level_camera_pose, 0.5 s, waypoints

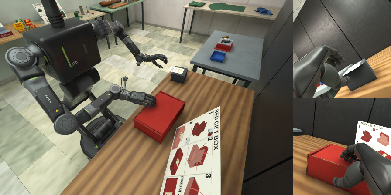R 16 629 590, 67 72 18, 70 -54 -47, 60, tips 15 10 124, 21 84 125, 4 84 125, -12 85 121, -27 87 109. L 133 613 983, 79 50 -36, -45 87 21, 42, tips 15 -18 124, 21 -75 125, 4 -76 125, -13 -75 121, -28 -78 109. Base. Camera 712, -1 71 70, 100 1 0
R504657397567572518570446453060t500500500i500500500m500500500r500500500l500500500 L533653496579550464455587521042t500500500i500500500m500500500r500500500l500500500 B500500500

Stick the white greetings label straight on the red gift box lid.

R504658398567572519571447453060r499490500l499500500 L542658492578550463455587521026t500492500i500510500m500510500r500508500l500509500
